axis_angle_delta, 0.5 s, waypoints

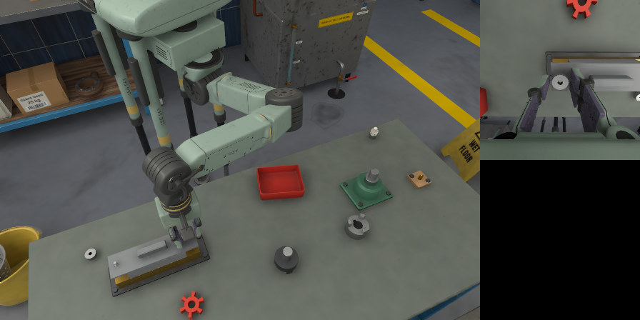R 590 -362 959, 0 0 -100, -36 -93 0, 36. Base. Camera 958 -509 1670, -48 43 -77, 68 73 -2

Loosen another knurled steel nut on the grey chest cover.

position: 0.0 0.0 0.0; rotation: 0.00 0.00 -1.00 67.4
